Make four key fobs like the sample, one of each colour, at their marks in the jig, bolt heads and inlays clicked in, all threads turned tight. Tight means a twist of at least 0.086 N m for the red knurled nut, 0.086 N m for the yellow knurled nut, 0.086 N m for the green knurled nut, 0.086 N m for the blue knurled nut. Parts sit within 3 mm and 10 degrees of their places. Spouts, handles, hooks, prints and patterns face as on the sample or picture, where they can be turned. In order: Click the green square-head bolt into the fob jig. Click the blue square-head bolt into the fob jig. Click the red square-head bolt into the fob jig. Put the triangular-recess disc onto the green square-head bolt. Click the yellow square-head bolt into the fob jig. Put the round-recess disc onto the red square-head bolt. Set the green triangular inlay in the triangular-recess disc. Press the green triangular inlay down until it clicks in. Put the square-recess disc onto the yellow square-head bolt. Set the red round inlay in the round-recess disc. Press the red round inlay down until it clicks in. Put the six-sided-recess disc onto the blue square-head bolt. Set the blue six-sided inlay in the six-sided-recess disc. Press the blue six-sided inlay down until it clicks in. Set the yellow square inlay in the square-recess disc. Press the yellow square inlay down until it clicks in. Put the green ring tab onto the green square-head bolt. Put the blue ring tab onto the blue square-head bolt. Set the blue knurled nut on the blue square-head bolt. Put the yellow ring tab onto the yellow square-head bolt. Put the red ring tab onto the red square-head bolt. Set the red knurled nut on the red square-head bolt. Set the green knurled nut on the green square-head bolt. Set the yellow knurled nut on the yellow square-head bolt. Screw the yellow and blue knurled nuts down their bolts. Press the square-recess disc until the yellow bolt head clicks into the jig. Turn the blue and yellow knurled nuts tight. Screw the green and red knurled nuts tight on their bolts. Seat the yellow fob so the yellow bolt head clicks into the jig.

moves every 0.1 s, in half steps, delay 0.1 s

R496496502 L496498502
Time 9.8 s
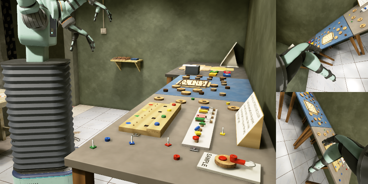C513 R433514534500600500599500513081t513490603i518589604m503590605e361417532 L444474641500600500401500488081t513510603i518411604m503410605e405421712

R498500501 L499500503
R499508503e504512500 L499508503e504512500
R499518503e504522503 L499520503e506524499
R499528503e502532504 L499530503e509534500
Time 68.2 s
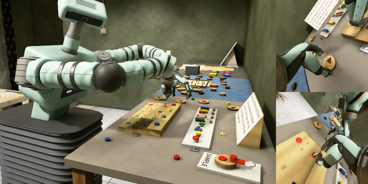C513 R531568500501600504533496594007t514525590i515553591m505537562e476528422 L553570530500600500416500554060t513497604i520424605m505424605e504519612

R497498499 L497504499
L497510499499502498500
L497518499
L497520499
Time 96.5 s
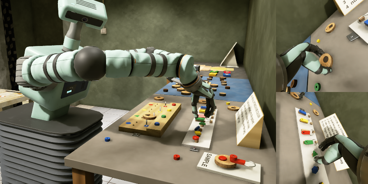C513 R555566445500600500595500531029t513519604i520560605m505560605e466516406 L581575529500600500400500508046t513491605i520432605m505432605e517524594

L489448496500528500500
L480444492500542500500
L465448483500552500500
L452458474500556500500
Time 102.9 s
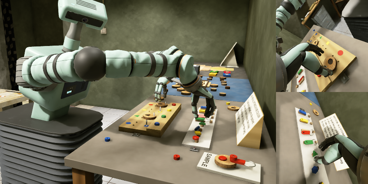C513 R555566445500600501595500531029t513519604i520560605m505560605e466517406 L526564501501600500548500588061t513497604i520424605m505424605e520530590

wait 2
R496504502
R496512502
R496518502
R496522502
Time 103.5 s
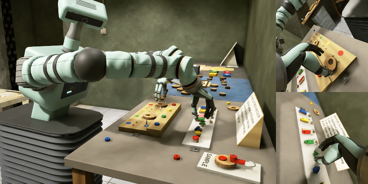C513 R555568446500600500595500531029t513519604i520560605m505560605e466518406 L526564501500600500548500588061t513497604i520424605m505424605e520529590

R498518501
R497512499498500501500
R496504500
hold
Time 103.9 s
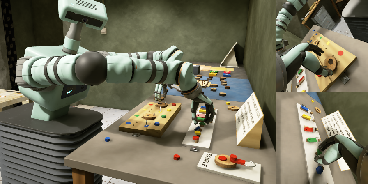C513 R555572446500600500595500531029t513519604i520560605m505560605e467520406 L526564501500600500548500588061t513497604i520424605m505424605e520529590

hold
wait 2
Rt500504500i500495500m500496500
hold
Rt500504500i500495500m500495500
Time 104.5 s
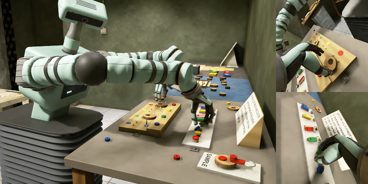C513 R555572446500600500595500531025t513520604i520558605m505559605e467520406 L526564501500600500548500588061t513497604i520424605m505424605e520529590

Rt500503500i500495500m500495500
Rt500503500i500495500m500496500
Rt500503500i500495500m500495500
Rt500499500i500498500m500499500
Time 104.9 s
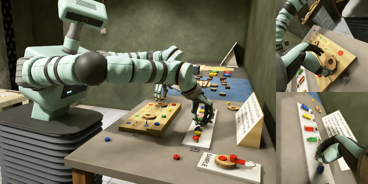C513 R555572446500600500595500531017t513523604i520553606m505554605e467520406 L526564501500600500548500588061t513497604i520424605m505424605e520529590

Rt500501500
Ri500500499
Rt500504499i500499499m500499499
Ri500499500
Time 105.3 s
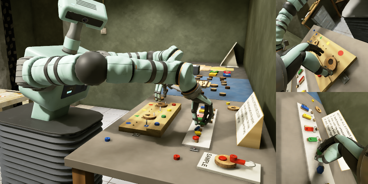C513 R555572446500600500595500531017t513523605i520551605m505553605e467520406 L526564501500600500548500588061t513497604i520424605m505424605e520529590

Rt500502500i500499500m500499500
hold
Rt500499500i500501500
Rt500497500i500504500m500503500
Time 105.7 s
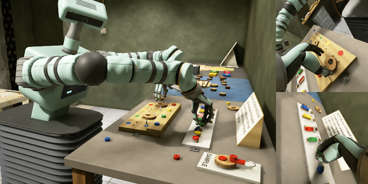C513 R555572446500600500595500531013t513525604i520550605m505552605e467520406 L526564501500600500548500588061t513497604i520424605m505424605e520529590

Rt500494500i500508500m500507500
Rt500494500i500509500m500508500
hold
hold
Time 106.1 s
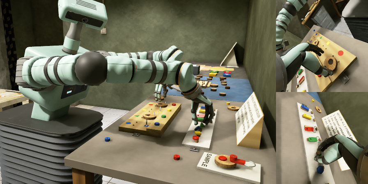C513 R555572446500600500595500531028t513519604i520560605m505560605e467520406 L526564501500600500548500588061t513497604i520424605m505424605e520529590

hold
hold
R498492501
R498484501
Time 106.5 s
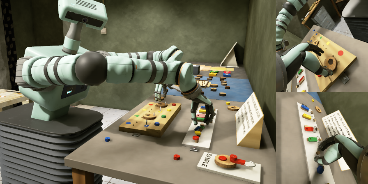C513 R555572446500600500595500531029t513519604i520561605m505561605e467520406 L526564501500600500548500588061t513497604i520424605m505424605e520529590

R497474499
R496468500
R496468500
R497474499
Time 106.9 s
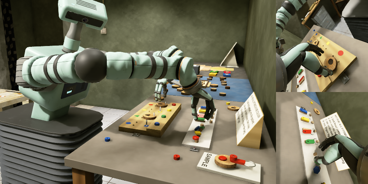C513 R555567446500600500595500531029t513519604i520561605m505561605e467518407 L526564501500600500548500588061t513497604i520424605m505424605e520529590

R497482499
hold
hold
hold
R495490494500506500500e499494503 L506480499500496500500
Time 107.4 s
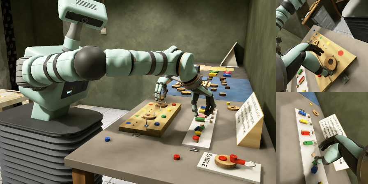C513 R555564446500600500595500531029t513519604i520561605m505561605e466516407 L526564501500600500548500588061t513497604i520424605m505424605e520529590

R493484486500514500500e496482502 L518466500500490500500
R492486484502528499500 L543468501500476500500
R493496486500542500500 L568478503500464500500
R496500487500552500500 L585486501500458500500
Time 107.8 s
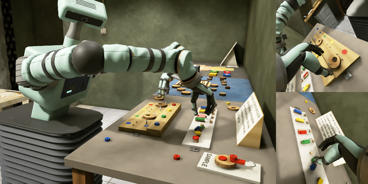C513 R554563443500600501599500515029t513519604i520561605m505561605e465511407 L533559501500600500536500593061t512497604i520424605m505424605e520526589

R495504489500556500500 L594492501500454500500
R494510492500558500500 L595496503499452498500e508492480
R495512494500556500500 L595496503501450497500
R496510495498552501500 L597496502501450497500
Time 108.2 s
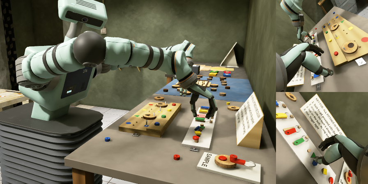C513 R554565441500600501598501478029t513519604i520561605m505561605e466506410 L551558501499600500507500600061t512497604i520424605m505424605e520525587

R497508499498544501500 L596498500499452498500
R498506501500534500500 L596498500499452498500
R496504500499524498500 L596498500501450497500
R495500498499512498500 L594496501501452497500
